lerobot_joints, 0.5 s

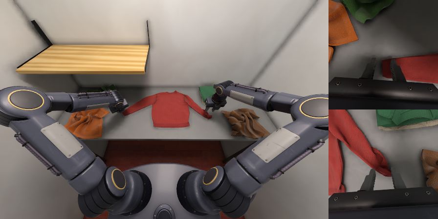R joints 40 36 42 96 -53 57 22, 509 -314 872, 14 -1 -99, 2 -100 1, 36. L joints 29 36 31 106 -83 46 87, 531 313 844, 36 24 -90, 56 -83 0, 35. Torso joints 462. Base. Head 0 52. Camera 48 0 1469, 61 0 -79, 0 -100 0
{"right_j1.pos": 39.8, "right_j2.pos": 35.8, "right_j3.pos": 41.9, "right_j4.pos": 95.8, "right_j5.pos": -53.3, "right_j6.pos": 57.2, "right_j7.pos": 22.2, "right_grip.pos": 33, "left_j1.pos": 29.4, "left_j2.pos": 36.4, "left_j3.pos": 30.6, "left_j4.pos": 105.6, "left_j5.pos": -83.3, "left_j6.pos": 46.0, "left_j7.pos": 86.9, "left_grip.pos": 32, "t1.pos": 462.0, "forward.pos": 0.0, "left.pos": 0.0, "turn_left.pos": 0.0, "pan.pos": 0.0, "tilt.pos": 52.0}

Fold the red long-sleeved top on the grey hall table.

{"right_j1.pos": 41.3, "right_j2.pos": 39.3, "right_j3.pos": 45.8, "right_j4.pos": 93.0, "right_j5.pos": -54.5, "right_j6.pos": 62.2, "right_j7.pos": 0.9, "right_grip.pos": 32, "left_j1.pos": 27.7, "left_j2.pos": 37.1, "left_j3.pos": 30.3, "left_j4.pos": 105.3, "left_j5.pos": -83.3, "left_j6.pos": 47.7, "left_j7.pos": 89.4, "left_grip.pos": 32, "t1.pos": 461.8, "forward.pos": 0.0, "left.pos": -0.1, "turn_left.pos": 0.0, "pan.pos": 0.1, "tilt.pos": 51.9}
